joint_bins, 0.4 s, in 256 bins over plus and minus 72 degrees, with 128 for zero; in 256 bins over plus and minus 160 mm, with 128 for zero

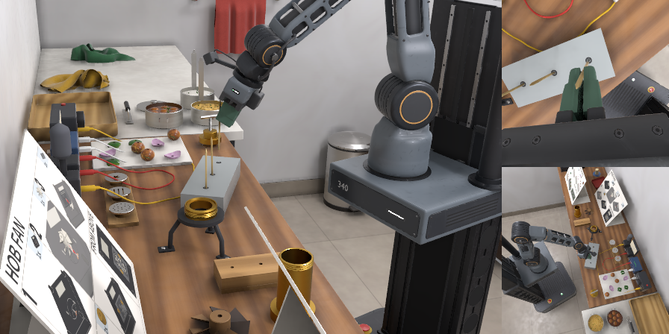R joints 23 2 128 154 -29 50, 416 -195 156, 28 -35 -89, -79 -62 0, 2. Torso joints 484. Base. Camera 1089 912 576, -52 -77 -38, -84 55 3

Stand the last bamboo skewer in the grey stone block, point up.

129 132 129 126 133 130 0 128 128 128 128
